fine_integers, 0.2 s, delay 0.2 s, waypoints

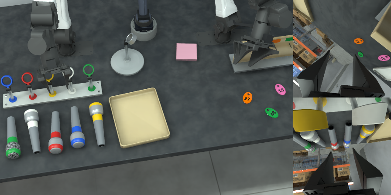R 325 -312 121, 63 14 -77, -22 98 -1, 55. L 288 314 131, 64 -29 -71, -15 86 -49, 65. Camera 1283 -83 1438, -56 4 -83, 9 100 -2
32506,-31181,12085,-2708,24301,899,5500,28812,31399,13107,-4153,23969,-5691,6500

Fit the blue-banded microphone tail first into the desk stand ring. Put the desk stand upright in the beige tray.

39048,-28455,10282,-1405,27656,513,5500,26448,22906,12829,-5283,27466,-6289,5300
